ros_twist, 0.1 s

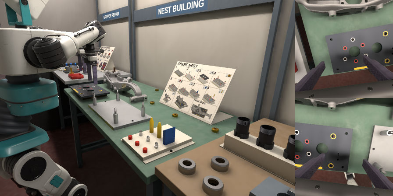R 498 94 118, 0 0 -100, -41 -91 0, 122. L 603 332 149, 0 0 -100, -40 -92 0, 122. Base. Camera -323 -921 384, 79 54 -30, 56 -83 0

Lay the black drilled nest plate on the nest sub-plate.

right_twist: {linear: {x: 0.000, y: 0.000, z: 0.000}, angular: {x: 0.00, y: 0.00, z: 0.00}}
right_gripper: {position: 0.122}
left_twist: {linear: {x: 0.000, y: 0.000, z: 0.000}, angular: {x: 0.00, y: 0.00, z: 0.00}}
left_gripper: {position: 0.122}
cmd_vel: {linear: {x: 0.074, y: 0.003}, angular: {z: 0.12}}
